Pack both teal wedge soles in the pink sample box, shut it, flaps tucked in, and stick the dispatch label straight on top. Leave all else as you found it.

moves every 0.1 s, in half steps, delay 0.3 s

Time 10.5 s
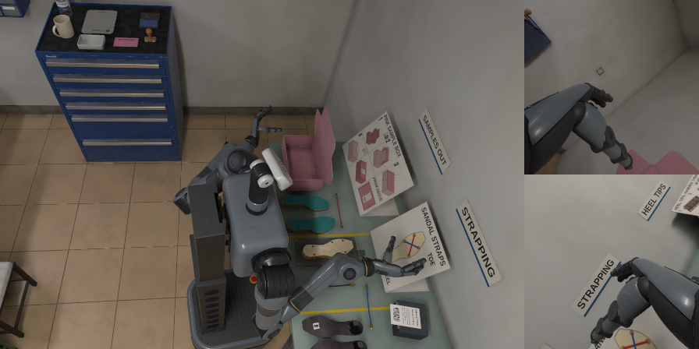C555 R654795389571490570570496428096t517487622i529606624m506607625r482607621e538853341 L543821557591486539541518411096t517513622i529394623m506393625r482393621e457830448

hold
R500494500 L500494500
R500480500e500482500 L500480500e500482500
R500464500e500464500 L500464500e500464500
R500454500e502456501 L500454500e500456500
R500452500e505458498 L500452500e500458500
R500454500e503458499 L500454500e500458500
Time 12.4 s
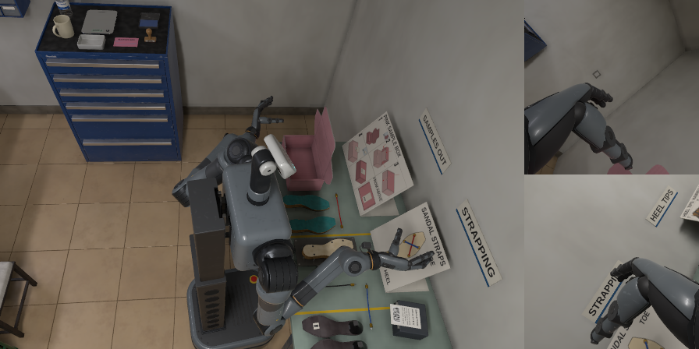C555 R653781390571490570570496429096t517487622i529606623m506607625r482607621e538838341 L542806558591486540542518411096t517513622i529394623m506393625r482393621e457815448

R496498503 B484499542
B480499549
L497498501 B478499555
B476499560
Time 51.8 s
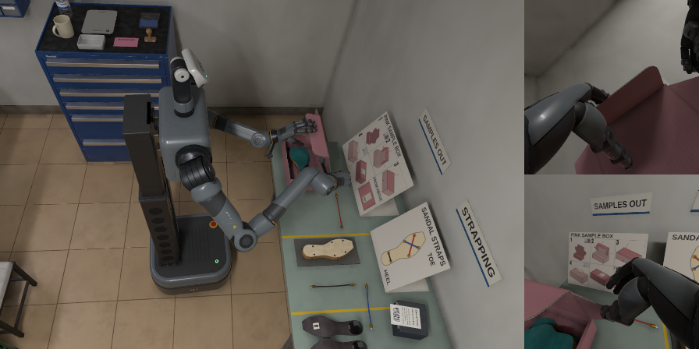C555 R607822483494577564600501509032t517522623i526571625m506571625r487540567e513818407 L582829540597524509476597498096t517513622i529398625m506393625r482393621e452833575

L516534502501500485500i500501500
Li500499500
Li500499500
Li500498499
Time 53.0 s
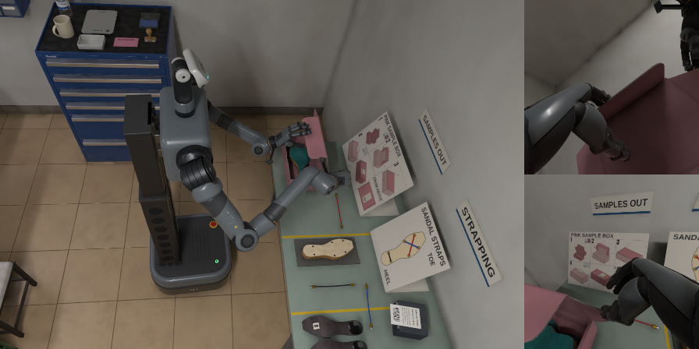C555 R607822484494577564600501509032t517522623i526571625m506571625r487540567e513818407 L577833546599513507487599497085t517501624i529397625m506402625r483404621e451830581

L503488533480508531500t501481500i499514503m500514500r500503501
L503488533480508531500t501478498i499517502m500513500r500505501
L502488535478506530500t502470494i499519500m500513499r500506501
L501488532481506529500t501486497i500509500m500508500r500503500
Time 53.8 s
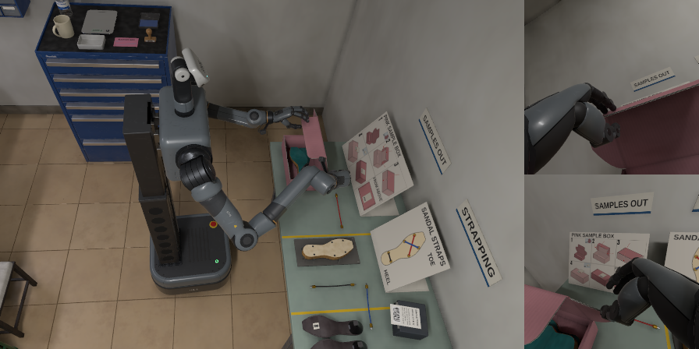C555 R607821484494577564600500509032t517522623i526571625m506571625r487540567e513818407 L575827559584552487446580474031t519464620i527419627m506414624r483407622e437829581

L506496536479506533500t499516503i500497501m500504501r501512499
L504492534477506532500i500499500m500502500
R501500498 L505490532479506533500t500501500i500503500r500503500
L505490532479508533500
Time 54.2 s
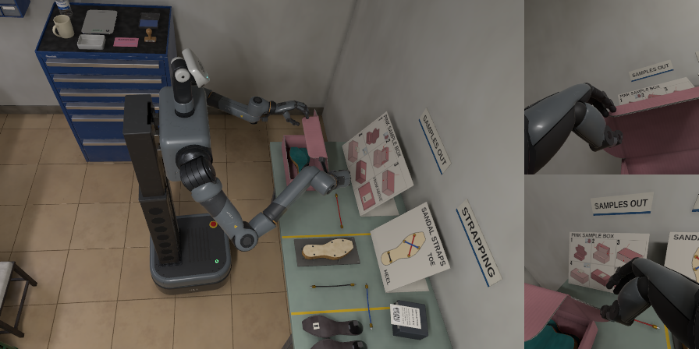C555 R607821485494577564600500509032t517522623i526571625m506571625r487540567e513818407 L575825565570566474429563467043t517482624i526421625m506423625r484421621e441814601

L505488532478508530500t500497500i500501500m500501500r500502500
L504488534479508533500t500493499i500502499m500502499
L503490531480508531500t500499500i500501500m500501500r500502500
L504490529482506530500t500495499i500504500m500502500r500502500
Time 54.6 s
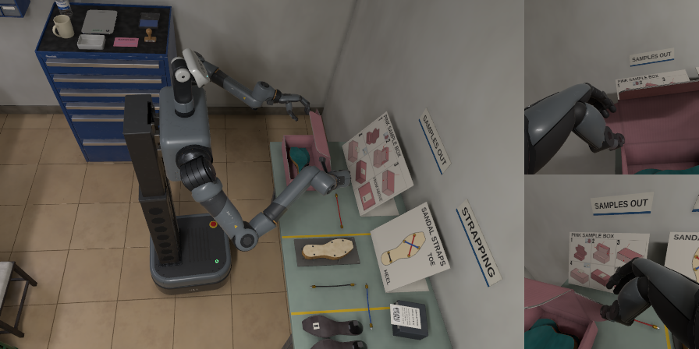C555 R607822484494577564600500509032t517522623i526571625m506571625r487540567e513818407 L576824572551575459415538463042t517483624i526424625m506424625r485424621e447789615

L505490527484506526500t500501500i500501500
L507490528485504522500t500498500i500501500m500501500r500502500
L506494524489504517500t500501500e523450496
L506496519490504515500i500501500e518466496
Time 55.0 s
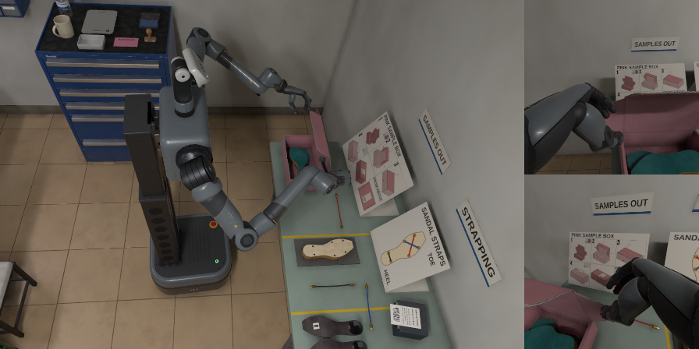C555 R607821485494577564600500509032t517522623i526571625m506571625r487540567e513818407 L576822577534578447408516465035t517478623i526427625m506426624r485425621e453770619

L506498519491504518500t500500501i500502500m500502500r500502500
L515494523491506518500t500496500m500501500
L519496522489512519500t500499500m500501500r500501500
L528496521487514517500i500499500
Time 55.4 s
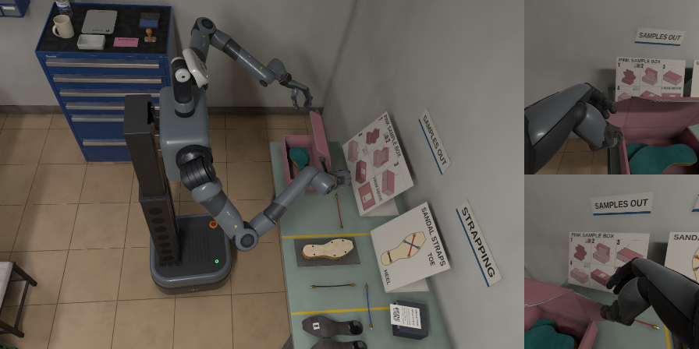C555 R607821485494577564600500509032t517522623i526571625m506571625r487540567e513818407 L577821582522576439406500466035t517479623i526427625m506427624r485427621e459756618

L552496522494520504500i500501500m500501500
L573502521504526491500
L575506515509524482500i500501500
L565506509510518480500
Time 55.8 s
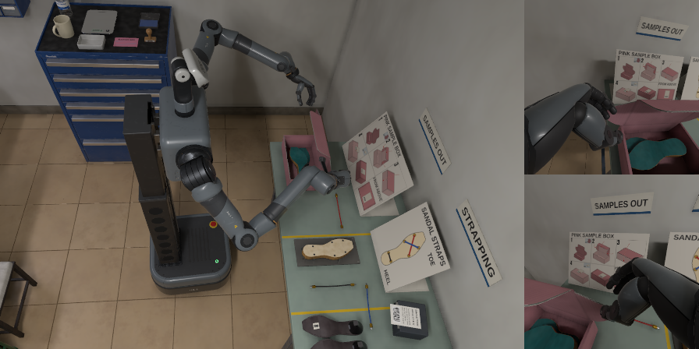C555 R607821485494577564600500509032t517522623i526571625m506571625r487540567e513818407 L584819588506573432403487478033t517477623i526428625m506428624r485428621e470761617

L537502505507508486500
L510500502504502495500
hold
hold
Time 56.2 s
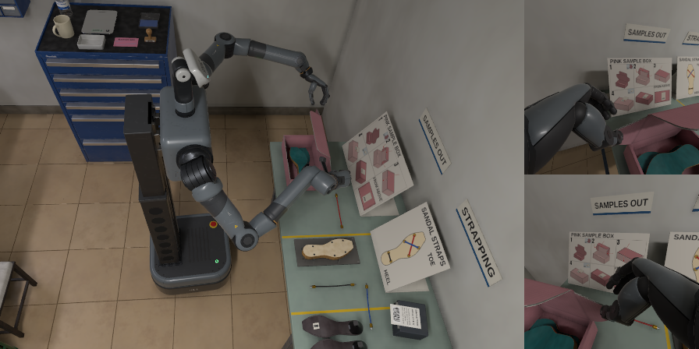C555 R607822484494577564600501509032t517522623i526571625m506571625r487540567e513818407 L597821590505576435400499491032t517478623i526429624m506429624r485428621e481769614

R496514509499498497500t500501500i500499500m500499500 L499514491501500498500t500499500i500501500m500501500r500501500
R495528519500498496500t500503500i500497500m500497500 L501530479500500496500t500497500r500504500
R495534524i500498500m500498500 L502536473t500499500m500502500r500502500
R496532526t501507499i500496499m500496499r500500498 L502534473t500499500m500501500r500505500
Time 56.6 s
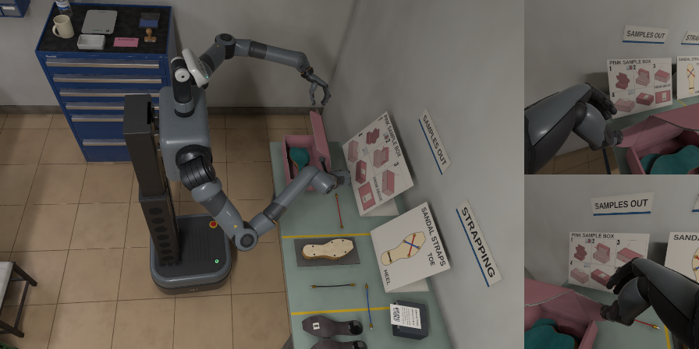C555 R607822485494577563600500509032t517522623i526571625m506571625r487540567e513818408 L597822590506577436400501492032t517477623i526429624m506429624r485429621e482770613

R497528525t500503500i500495500m500495500r500500501 L501530475t500494499i500504500m500502500r500504500
R497526520t500506500i499492500m500495500r500500501 L500526477t500496500m500504500r500504500
R498522516t500508501i500496500m500495500r500500501 L501522481t500492500i499509500m500509500r500505500
R499516515t500503501i499495500m500495500 L501518485t500501500i500501500m500499500r500503500
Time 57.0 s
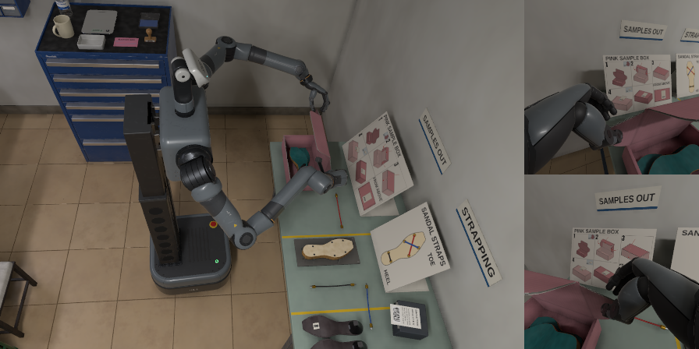C555 R606830491495577564600499510022t517528623i525566624m506566624r487540566e511821411 L598829584507576436400502492028t517475623i526431624m506431624r486434621e483774613

R499510508t500503500i500496500m500495500 L501508492t500495499i500503499m500501499r500504500
Rt500502499i500498500m500498500 Lt500498500i500504500m500504500r500503500
Rt501509497i500496498m500496498r500500498 Li500504501m500504501r500504500
Rt500504500i500496500m500496500r500500499 Lt500498501i500503501m500504501r500505500
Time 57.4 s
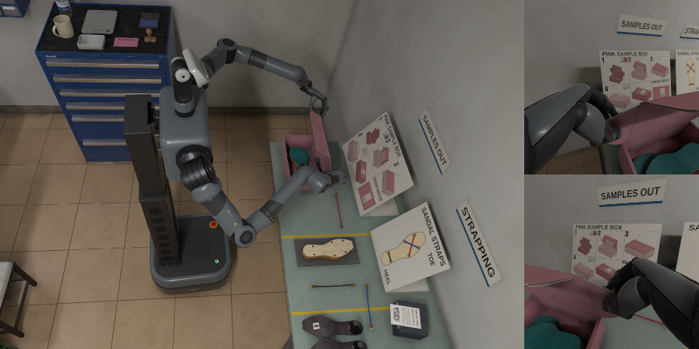C555 R606833494495577564600499510012t517533624i525561625m506561625r487540567e511822413 L598833581507576436400502492019t517470623i525436625m506435624r486438621e484775612

Rm500496501r500500501 L500500500t500497501i499505500m500505500r500505500
Rt499495501i500498501m500497501r500500501 Lt500496500i499507499m500506499r500505500
Ri500495500m500495500 Lt500495500i499507500m500506500r500505500
Rt500505498i500497499m500497498r500500499 Lt500495500i499505500m500505500
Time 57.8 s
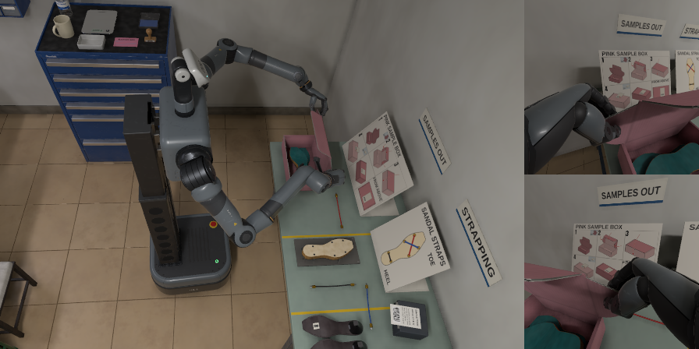C555 R606833494495577564600499510002t517538623i524556625m506556625r487540566e511822413 L598833581507576436400502492010t517467624i525441625m506440625r487444621e484775612

Rt501513497i500495498m500496497r500500497 Lt500499500m500505500
Rt502517495i500495497m500495496 Lt500494498i500504498m500500499
Rt502514496i500494497r500500497 Lt501488496i500506497m500501499r500502499
Ri499492497m500493497r500500497 Lt502484494i499508496m500502498r500502499
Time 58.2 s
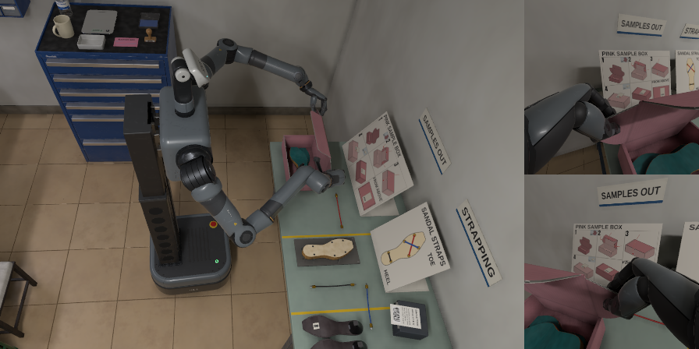C555 R606833494495577564600499510000t517536623i524553625m506553624r487540566e511822413 L598833581507576436400502492001t517464624i524447625m506446625r487447621e484775612

Rr500500497
Rr500500497 Lt502485494i499510496m500504498
Rr500500497 Lt502485495r500503499
hold
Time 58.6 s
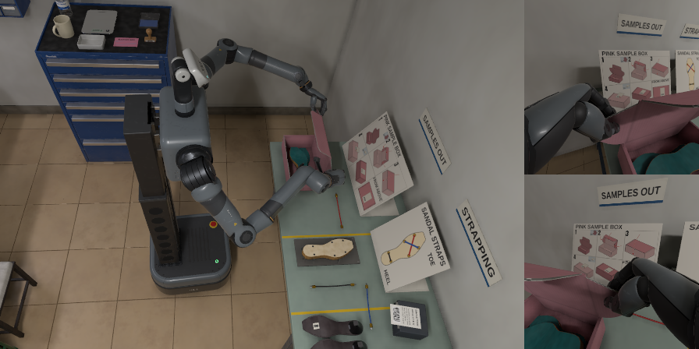C555 R606833494495577564600499510000t517539623i524554624m506553624r487540562e511822413 L598833581507576436400502492000t517462623i524447625m506447624r487448621e484775612

R498500499500502500500r500501498 L500498500500496500500
R494500500500514500500 L496500500500486500500
R487500501501524503500 L489500500501476503500
R484498503501528503500t502513495r500501499 L485500499499472504500
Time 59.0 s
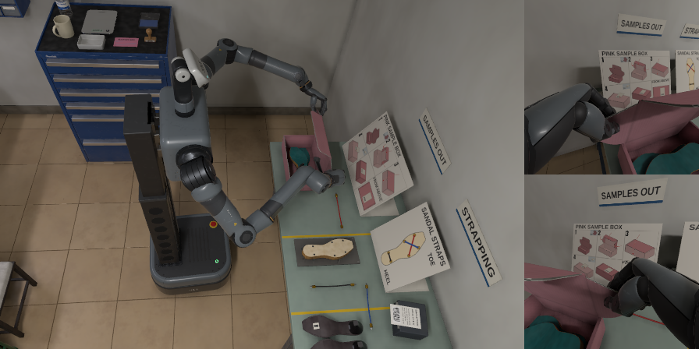C555 R606833494495577564600498509000t517539623i524554624m506553624r487540559e511822413 L598833581507576436400502491000t517462623i524447625m506447624r487448621e484775612

R487498501501526503500 L485500499499472504500
R490498503501526503500 L488500498497474503500
R490500503501526503500 L488502493497474503500
R488500504501526503500 L486502491497474503500i499508497m500503499r500505498
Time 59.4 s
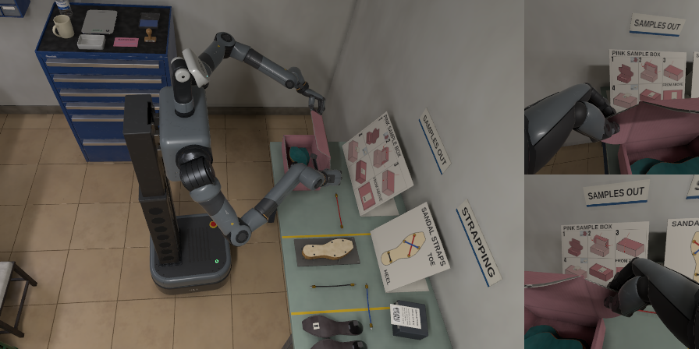C555 R604833494505577564600500492000t516539623i524553624m506554624r487542557e506826416 L596833581517576438403500474000t517462623i524448624m506447624r487447621e481769614

R485500507501528503500 L486502491497472503500
R481500510503532503500 L487502489495466502500
R481500512503534503500i500494497m500491495r500501499 L486502486495462502500
R482500515503536503500e485510539 L486502486495462502500
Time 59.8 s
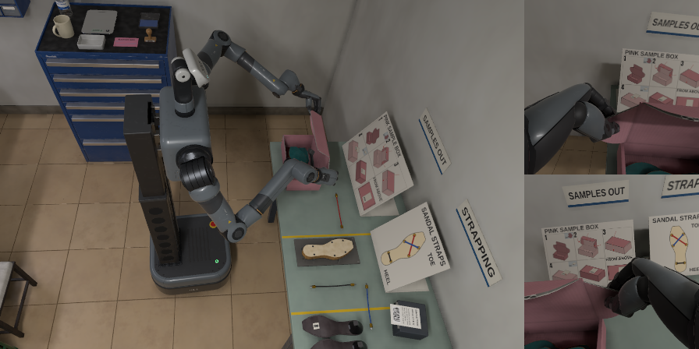C555 R601834494518577562595502469000t516539623i524552624m506555625r487542557e501831423 L593833580528576442411498454000t516462623i524448625m506447624r487447621e474771616

R483500517505536504500e501502526 L487502484495464502500
R483502522505536504500e509500521 L487504482495462502500
R483502522505534504500e516496521 L488504481495462502500
R483502522505534504500e520492520 L489504477494464504500
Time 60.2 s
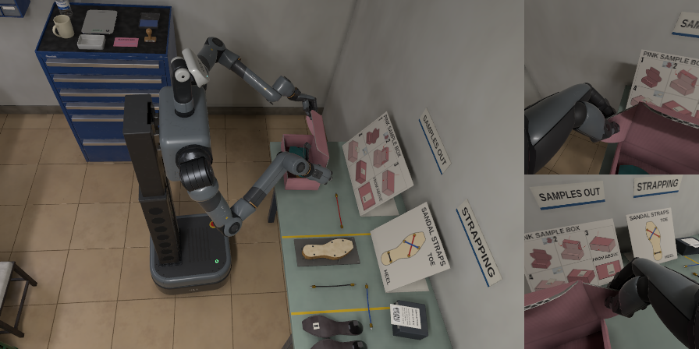C555 R598833495533576556583505445000t515539623i524553624m506555624r486543556e498833430 L590833578542575450427495432000t517462623i524447625m506447624r487449621e469780616

R485500524505534504500e522490527 L491504478494464504500
R486500527505536504500e516494542 L492504476495464502500
R488502527506536502500 L492504471493464502500i499511496r500501499
R489502530506532502500 L492506469493464502500
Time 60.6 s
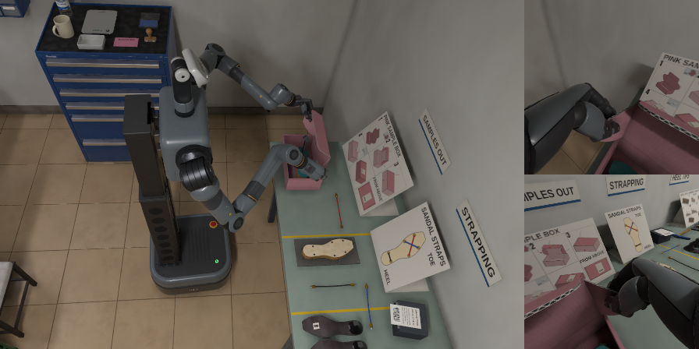C555 R595834498544575549568509427000t516539623i524554624m506554624r486543556e500833432 L588833575552575459446492416000t517462623i524447625m506447624r487450620e470785615

R485506529507528498500 L490510471492468499500
R474514522509522488500t503513496i499491497m500494498 L478520473493478489500
R463526514508514479500 L465530478497486480500e467556481
R457536507505504474500 L459540485499494474500t501486495r500499500e443562481
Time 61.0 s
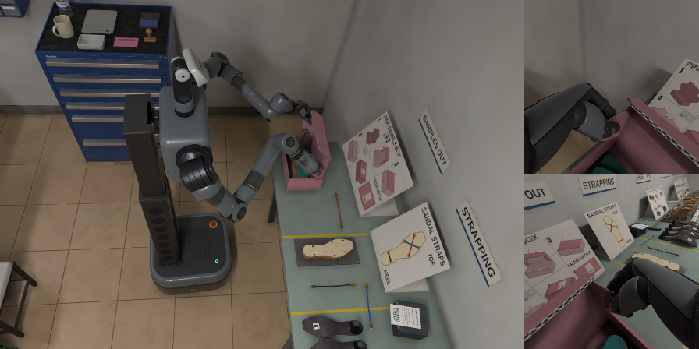C555 R593834503555574539546513412000t517539623i524555624m506553623r486543556e502832443 L587833570562573472470488405000t518462623i524445626m506447624r487450620e475793610

R460542504502496471500i499492497m500493497 L459546489500502472500e430558480
R463550501502494471500 L464552493502506473500e425552478
R468554501502494473500 L468556494502506473500e429550473
R474556501501492475500t501513495i499490496m500493496 L474556495502504473500e434550465
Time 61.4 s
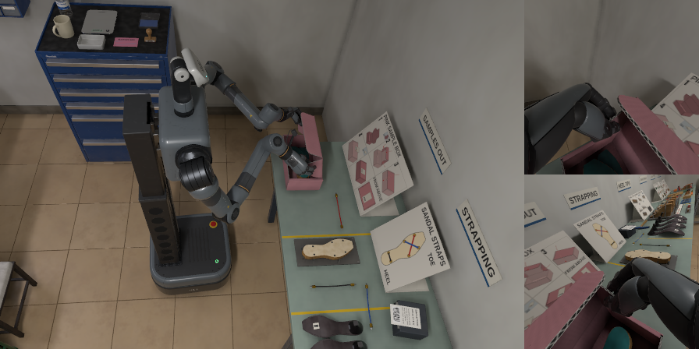C555 R585838504571561536539509408000t517539623i524556625m506554624r486543556e495834442 L580837568577560478478492403000t518461623i524444626m506446625r487450620e469804607

R481550499501492479500 L482550497501504479500e440550456
R491532501502494490500i499491497 L492534499502504490500e463532469
R501516503 Le485512488
hold
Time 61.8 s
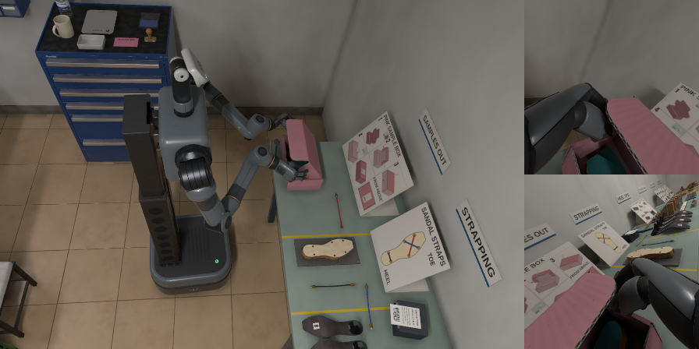C555 R578846503582543538542500409000t518539623i524556625m506554624r486543556e489837432 L573846567588542477474500403000t518461623i524444626m506446625r487449620e453814601

hold
Lt500488495i499513495m500503498
Lt500495498i500506498m500501499
Lt500501500i500499500m500499500
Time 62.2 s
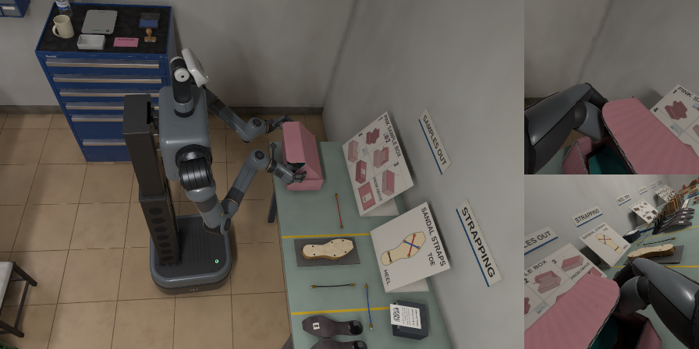C555 R578848503583540539543499410000t517539623i524556625m506554624r486543556e488837430 L572848567589539476473501404000t518461623i524444626m506446625r487449620e448818597

Lt500501500r500499500
Lt500502500i500499500m500498500r500498500
Ri499490496 Lt500502500i500499499m500498500r500497500
Lt500504500i500498499m500496500r500495500
Lt500505500i501493499m500494500r499491501
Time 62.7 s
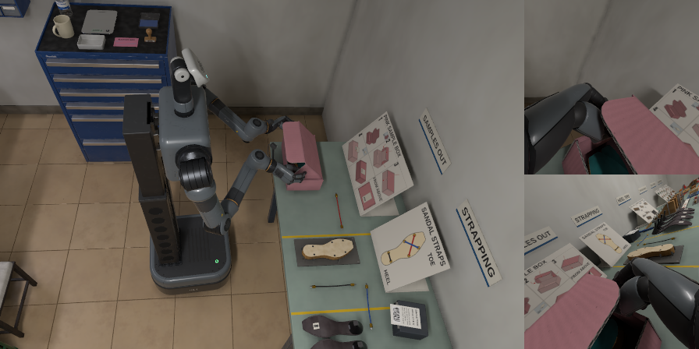C555 R578848503583540539543499410000t517539623i524556625m506554624r486543556e488837430 L572848566589539475473501404004t518463623i525441627m506445625r487449620e448818597

Lt499504500i500496498
Lm500496500
Li500501499m500497500r500497501
L487496506t500503500i500500501m500496499r500496500e481500499
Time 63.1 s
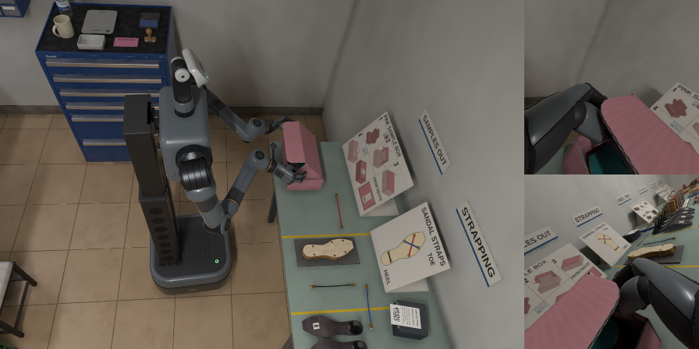C555 R578848503583540539543500410000t517538623i524555624m506554624r486543556e488837430 L572848566588540475473501404011t518466623i525437626m506441625r487443620e449818597

L466486511i500500501m500498500e454498498
L452474520499502504500t500507500i500495500m500494500r499493500e434490501
L448464530499508508500t500502500i500499499m500499500r500498500e426480504
L461462535499514515500t500506500i501495499m500495500r499494500e437466515
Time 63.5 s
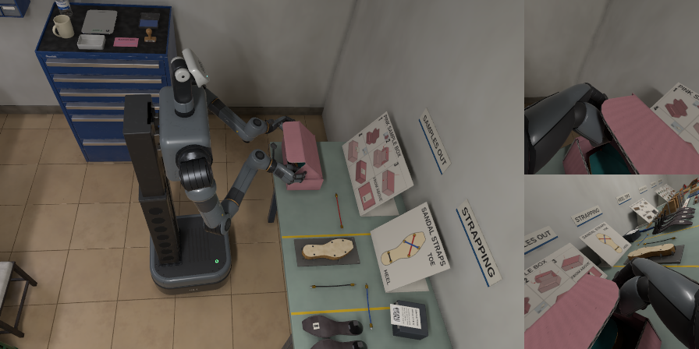C555 R578848503583540540543500410000t517538623i524555624m506554624r486543556e488837430 L570848567588540475473501404018t517470623i525435625m506435624r486437621e444818597

L480460537498520523500t500502500i500499500m500499500r500499500e461452530
L492460538499524525500t500507500i501494500m500494500r499493500e485428550
L496462533501526526500t500502500i500497500m500497500r500497500
Rt500514495m500494497 L499462525506526524500t500506500i501494500m500494500r499494500
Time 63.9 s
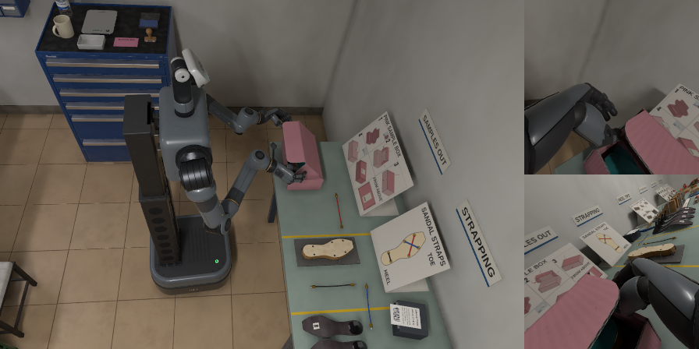C555 R578848503583540540544500410000t517538623i524555624m506553624r486543556e488837430 L561841572584546470467498406025t517474623i525432624m506432624r486432621e433814598

L503464516514524520500t500502500i500499500m500498500r500499500
L505466504522522517500t500507500i501494500m500495500r499494500
L506472496527520512500t500509500i501492500m500492500r499492500
L509478488532518506500
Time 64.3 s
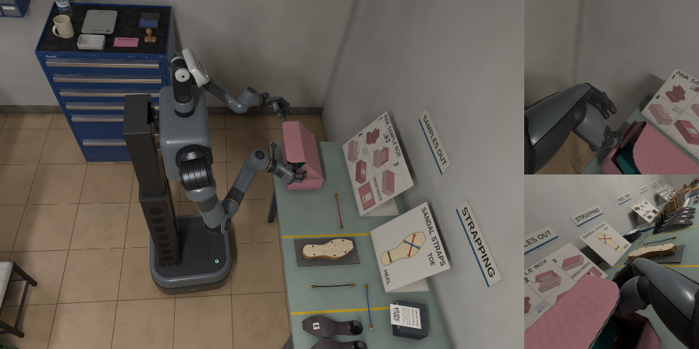C555 R578848503583540540543500410000t517538623i524555624m506554624r486543556e488837430 L559832579564562455449492415038t517480623i526426624m506425624r485426621e434788613

L511482483533516502500e533474510
L510482480534516500500e532486506
L510482480534516500500e528492504
L508484478532516499500
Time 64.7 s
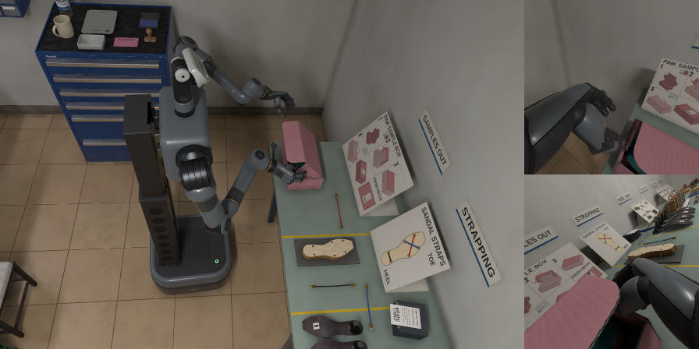C555 R578848503582540540544500410000t517538623i524555624m506553624r486543556e488837430 L560827578553575460438503422053t517488623i527419624m506418624r484418621e439779617

L508484478532516499500
L510484478534516500500
L510484478534516500500
L508484478532516499500
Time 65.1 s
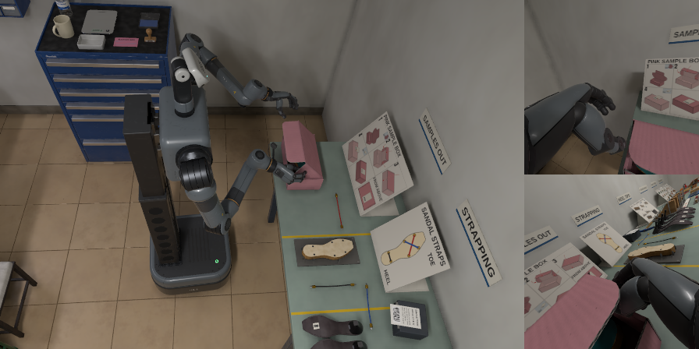C555 R578848503582540540544500410000t517538623i524555624m506553624r486543556e488837430 L562823573549584477428524434055t517489623i527418624m506417624r484417621e446777618

L508484478532516499500
L510486474532516501500
L512488468532518501500
L512490456528520504500
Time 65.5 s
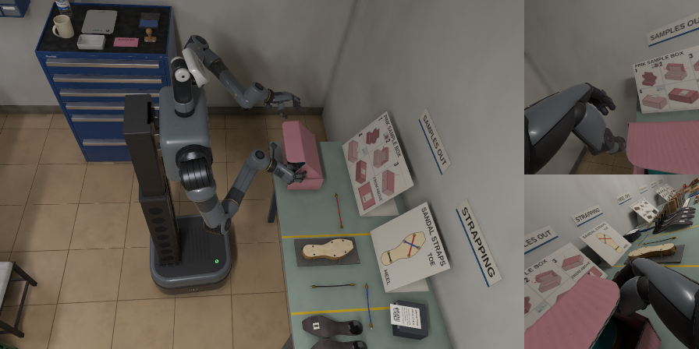C555 R578848503582540540544500410000t517538623i524555624m506553624r486543556e488837430 L563820570548587491422537449055t517489623i527418624m506417624r484417621e451779618

L515492437527522508500
L518498419517524513500e571530482
L521504405504524517500e580530475
L523510400499522521500e583534467
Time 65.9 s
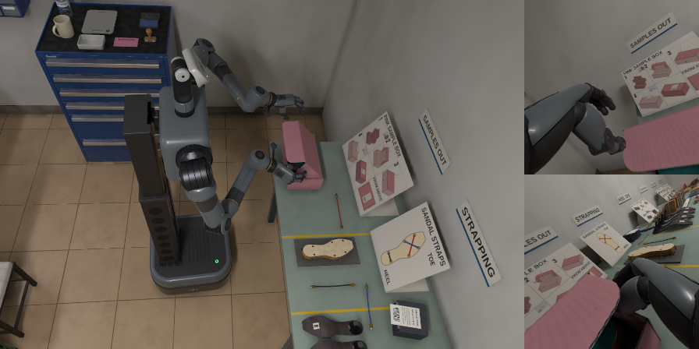C555 R578848503582540540544500410000t517538623i524555624m506553624r486543556e488837430 L566818563546588506416546470055t517489623i527418624m506417624r484417621e458783617

L521514403497520520500e578532463
L514522428496514516500e558524466
L508532456498506512500
L503526482
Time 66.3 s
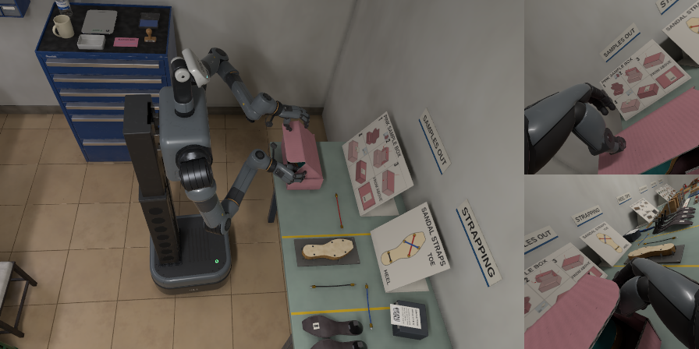C555 R578848503582540540544500410000t517538623i524555624m506553624r486543556e488837430 L570819543536593505408537489055t517489623i527418624m506417624r484417621e476790611

L500512496499500502500
hold
hold
R500500500500500500500
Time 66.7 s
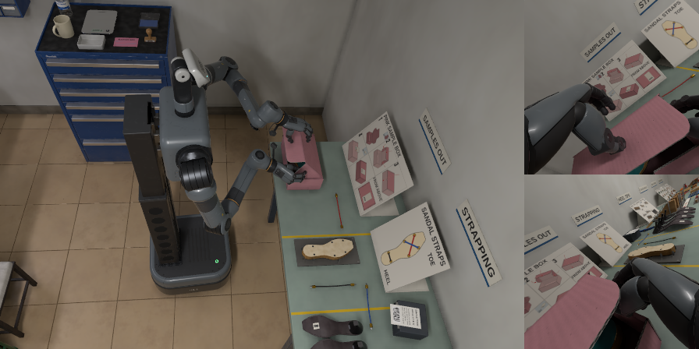C555 R578848503582540540544500410000t517538623i524555624m506553624r486543556e488837430 L571824532528596502404528494055t517489623i527418624m506417624r484417621e484795605

hold
Rt500514495m500495498
hold
hold
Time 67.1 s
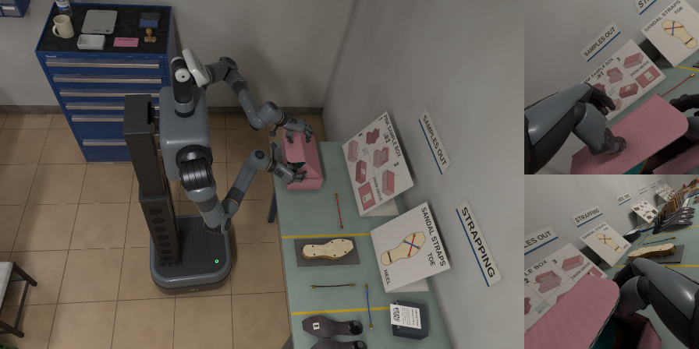C555 R578848503583540539543500410000t517538623i524555624m506553624r486543556e488837430 L571825532528596502404528494055t517489623i527418624m506417624r484417621e484795606

R500500500500500500500
hold
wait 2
Rt500509497i500495498m500497499
Rt500502500i500499500m500499500
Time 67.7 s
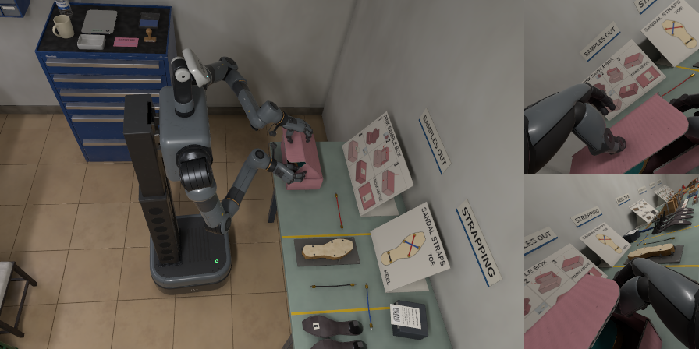C555 R578848503583540539543500410000t517538623i524555624m506553624r486543556e488837431 L571824532528596502404528494055t517489623i527418624m506417624r484417621e484795606

Rt500499500i500501500m500501500
Rt500499500i500501500m500502500
Rt500498500i500502500m500502500
Rt500498500i500503500m500503500
Rt500495500i500505500m500506500r500499503
Rt500497500r500498506
Rt500498500m500504500r500497507
Rt500499500r500499506
